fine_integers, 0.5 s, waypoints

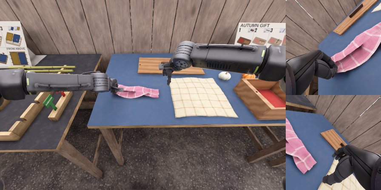R 610 -121 112, 1 0 -100, 99 12 1, 60, tips 13 3 105, 18 76 105, 3 76 105, -11 76 102, -23 77 91. L 593 150 32, 13 -1 -99, -99 3 -13, 0, tips 14 -40 101, 17 -47 105, 4 -45 104, -10 -42 103, -23 -44 92. Base. Head 0 46. Camera 135 0 482, 69 0 -72, 0 -100 0
60979,-12073,11232,20850,23438,68,6023,1267,297,10453,1799,7572,10490,284,7589,10507,-1078,7632,10240,-2334,7747,9086,59290,15018,3242,-21303,21861,-1401,0,1353,-4038,10127,1729,-4652,10475,362,-4473,10444,-1038,-4170,10252,-2282,-4366,9166,0,0,0,3,7999

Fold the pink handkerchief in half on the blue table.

60995,-12063,11156,20850,23440,67,6023,1272,286,10452,1795,7592,10488,289,7608,10509,-1074,7652,10239,-2283,7688,9133,59428,14307,5634,-21506,22076,-994,0,1408,-4761,9779,1676,-3799,10136,366,-4181,10342,-1038,-4154,10251,-2280,-4281,9164,-2,0,0,-5,8001
